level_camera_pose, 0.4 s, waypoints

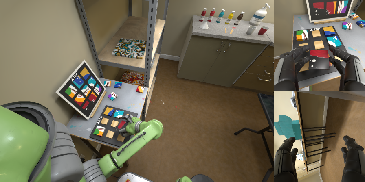R 229 915 -209, -7 36 -93, 2 93 36, 126, tips 18 -74 147, 18 74 147, -18 74 147, -18 -74 147. L -86 717 319, -65 66 38, 50 -1 86, 52, tips 18 34 146, 18 -34 147, -18 -35 147, -18 35 147. Base. Head 20 51. Camera 1655, 0 78 63, 100 0 0
R557729198493536407502593536126t500500500i500500500m500500500r500500500 L478679330435566538550499586052t500500500i500500500m500500500r500500500 B500500500 E500500

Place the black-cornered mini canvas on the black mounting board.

L474684317428566521528500596051i500500499m500504499r500496499 E499500
